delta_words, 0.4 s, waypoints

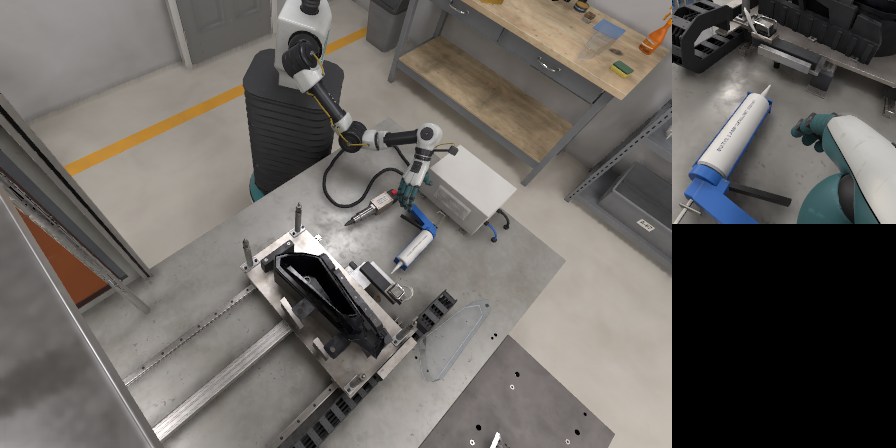R 426 1042 745, 34 91 -24, -65 4 -76, 96, tips 15 -26 115, 21 118 117, 4 119 118, -12 118 115, -28 115 95. Base. Camera 1182, 10 86 50, 99 -11 0

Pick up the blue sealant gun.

R left 1 down 58 away 1 tipaway 6 cw 2 tipleft 5 close 1t500508505i500488507m500488507r500489507l500490507 B500500500
